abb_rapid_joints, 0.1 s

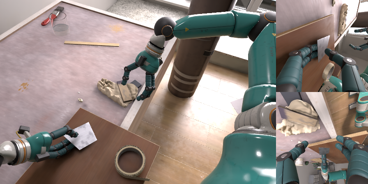R joints -46 101 77 115 -56 59 42, 436 -332 839, 21 49 -85, -92 39 0, 75, tips 0 -47 146, 12 46 147, -12 45 147. L joints 106 41 -64 75 -57 67 -65, 537 -89 798, -29 -71 -64, -26 -59 76, 15, tips 0 16 145, 12 -15 147, -12 -18 146. Torso joints 297. Camera 270 91 1378, 21 -60 -77, -91 -40 7
T_ROB_R: MoveAbsJ [-46.3,100.6,76.9,114.9,-55.6,59.2,42.2], vmax, fine, tool0;
T_ROB_R: g_MoveTo 74.6;
T_ROB_R: Set_thumb [0.0,-46.6,145.6];
T_ROB_R: Set_index [11.5,45.6,146.7];
T_ROB_R: Set_middle [-11.5,44.7,146.8];
T_ROB_L: MoveAbsJ [106.2,41.0,-63.9,75.2,-57.4,66.5,-65.3], vmax, fine, tool0;
T_ROB_L: g_MoveTo 15.5;
T_ROB_L: Set_thumb [0.0,16.0,145.0];
T_ROB_L: Set_index [11.5,-15.4,146.5];
T_ROB_L: Set_middle [-11.5,-17.8,146.4];
Set_torso [297.2];

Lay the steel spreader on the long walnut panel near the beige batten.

T_ROB_R: g_MoveTo 74.5;
T_ROB_R: Set_thumb [0.0,-46.3,145.6];
T_ROB_R: Set_index [11.5,45.2,146.5];
T_ROB_R: Set_middle [-11.5,44.6,146.8];
T_ROB_L: MoveAbsJ [105.9,42.6,-63.0,74.7,-56.5,68.3,-66.6], vmax, fine, tool0;
T_ROB_L: g_MoveTo 16.0;
T_ROB_L: Set_thumb [0.0,16.1,145.0];
T_ROB_L: Set_index [11.5,-15.4,146.4];
T_ROB_L: Set_middle [-11.5,-17.8,147.4];
